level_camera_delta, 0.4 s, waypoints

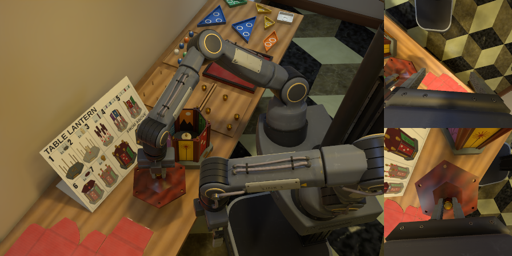R -109 995 584, 0 100 0, 100 0 5, 21. L 50 864 368, 0 100 0, 20 0 -98, 110. Base. Camera 1987, 0 79 61, 100 0 0

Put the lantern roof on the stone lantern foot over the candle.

R521420558500517500479 L500500500500500500500 B500500500
